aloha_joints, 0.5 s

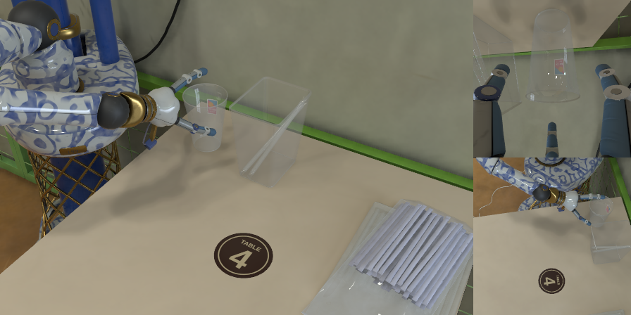R joints -145 -81 -111 138 -23 20 -144, 190 327 143, -52 76 -40, -83 -32 47, 142, tips 0 -81 147, 71 41 147, -71 41 147. Torso joints 515. Camera 1268 153 863, -75 20 -63, 25 97 0
[-2.531, -1.421, -1.939, 2.411, -0.401, 0.342, -2.522, 1.00, 0.000, -0.081, 0.147, 0.071, 0.041, 0.147, -0.071, 0.041, 0.147, 0.515]

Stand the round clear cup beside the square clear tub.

[-2.508, -1.068, -1.780, 2.349, -0.290, 0.517, -2.388, 1.00, 0.000, -0.083, 0.147, 0.071, 0.041, 0.147, -0.071, 0.041, 0.147, 0.515]
